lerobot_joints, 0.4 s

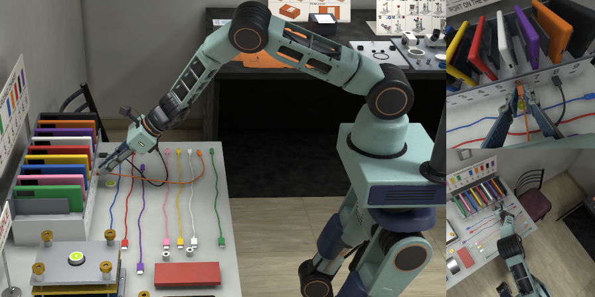R joints 5 62 -20 90 127 28 52, 731 -180 61, 70 -1 -71, -1 -100 0, 15. Torso joints 419. Base. Camera 532 1285 1041, -8 -84 -53, -100 7 4
{"j1.pos": 5.4, "j2.pos": 62.0, "j3.pos": -19.8, "j4.pos": 90.0, "j5.pos": 127.1, "j6.pos": 28.4, "j7.pos": 51.7, "grip.pos": 11, "t1.pos": 418.8, "forward.pos": 0.0, "left.pos": 0.0, "turn_left.pos": 0.0}

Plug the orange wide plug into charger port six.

{"j1.pos": 5.4, "j2.pos": 61.9, "j3.pos": -19.7, "j4.pos": 89.7, "j5.pos": 126.7, "j6.pos": 28.1, "j7.pos": 52.0, "grip.pos": 20, "t1.pos": 418.9, "forward.pos": -0.2, "left.pos": 0.0, "turn_left.pos": 0.0}
